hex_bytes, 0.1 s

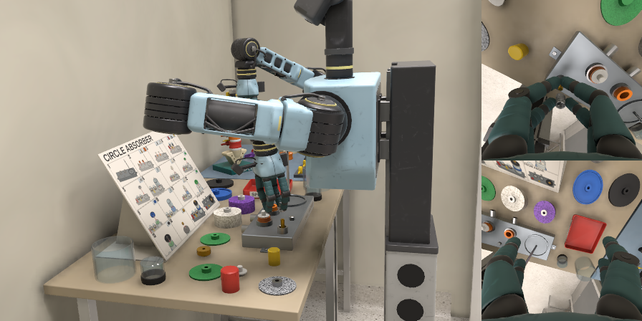R 11 244 1529, -1 100 0, -5 0 100, 112, tips 19 -66 131, 19 66 131, -19 66 131, -19 -66 131. L 61 396 1173, 11 99 3, -31 0 95, 0, tips 19 5 130, 19 -9 130, -19 -16 131, -19 12 132. Base. Camera 506, -1 23 97, 100 5 0

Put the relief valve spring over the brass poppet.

800800800800800800000800800800800800800800800800800800800800800800800800800FFF800800800800800800800800800800800800800800800
